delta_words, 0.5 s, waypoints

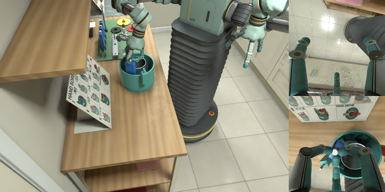R -91 700 866, -30 94 -16, 34 26 90, 11, tips 0 -19 137, 12 5 130, -7 2 127. L 432 581 759, 0 100 0, -74 0 67, 142, tips 0 82 147, 71 -41 147, -71 -41 147. Base. Camera 1780, -2 75 66, 100 3 0

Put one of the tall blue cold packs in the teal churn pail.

R down 14 close 11t500522482i477486470m514492490 L right 0 B500500500
